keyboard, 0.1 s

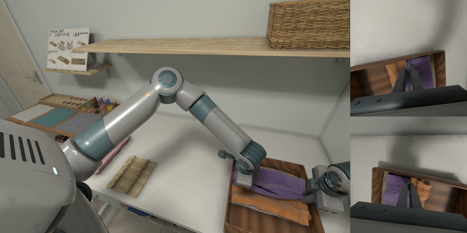R 456 628 353, 13 94 33, -34 35 -87, 7. L 237 628 440, 13 94 32, 34 -35 87, 16. Base. Camera 1533, -4 54 84, 100 7 0

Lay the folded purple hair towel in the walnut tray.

R> a2 f3 s5 i1 x2 L> a2 f3 s5 i1 x6
